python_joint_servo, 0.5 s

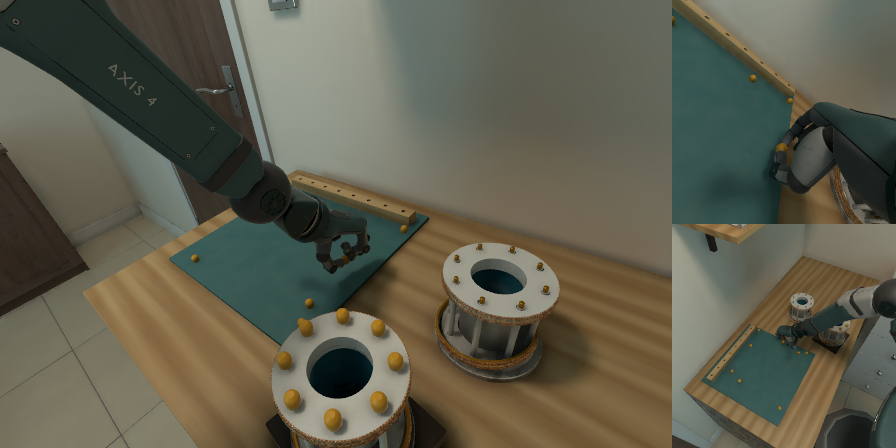R joints 1 43 107 -9 0, 650 6 34, 4 0 -100, 100 -2 4, 3, tips 18 33 107, 18 57 108, 7 43 69. Torso joints 619. Base. Camera 403 -362 425, 44 70 -57, 79 -61 -13
arm.servo_j([0.017, 0.750, 1.865, -0.156, 0.001])
arm.gripper.move(0.003)
arm.move_thumb(0.018, 0.033, 0.107)
arm.move_index(0.018, 0.057, 0.108)
arm.move_middle(0.007, 0.043, 0.069)
torso.move(0.619)
base.move(0.000, 0.000, 0.000)

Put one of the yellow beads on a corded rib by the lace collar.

arm.servo_j([0.160, 0.691, 1.704, 0.064, 0.003])
arm.gripper.move(0.000)
arm.move_thumb(0.018, 0.034, 0.105)
arm.move_index(0.019, 0.055, 0.107)
